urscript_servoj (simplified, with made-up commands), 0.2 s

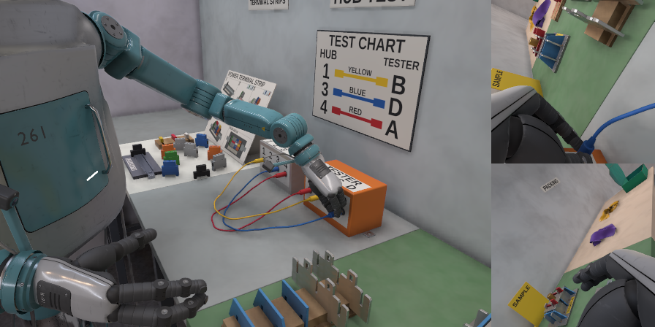R joints -20 7 -2 137 30 -34 69, 407 -141 243, 53 84 -10, 83 -54 -10, 96, tips 15 -12 123, 21 106 124, 4 106 125. L joints 36 49 -43 85 -132 42 157, 558 344 70, 27 29 -92, -74 67 -1, 0, tips 16 -36 124, 16 -57 125, 6 -44 64. Torso joints 411. Base. Camera 609 -445 512, -30 87 -38, 95 32 -2
right: servoj([-0.3485, 0.1260, -0.0309, 2.3906, 0.5319, -0.5925, 1.2019])
right: rq_move(0)
right: set_thumb([0.015, -0.012, 0.123])
right: set_index([0.021, 0.106, 0.124])
right: set_middle([0.004, 0.106, 0.125])
left: servoj([0.6301, 0.8519, -0.7555, 1.4889, -2.2961, 0.7408, 2.7382])
left: rq_move(255)
left: set_thumb([0.016, -0.036, 0.124])
left: set_index([0.016, -0.057, 0.125])
left: set_middle([0.006, -0.044, 0.064])
set_torso([0.411])
set_base([0.000, 0.000, 0.0000])

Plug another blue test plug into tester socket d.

right: servoj([-0.3462, 0.1235, -0.0325, 2.3895, 0.5290, -0.5947, 1.2017])
left: servoj([0.6449, 0.8496, -0.7573, 1.4524, -2.2631, 0.7302, 2.6977])
left: set_thumb([0.019, -0.066, 0.109])
left: set_index([0.022, -0.027, 0.109])
left: set_middle([0.006, -0.045, 0.063])
set_base([0.000, 0.000, 0.0001])
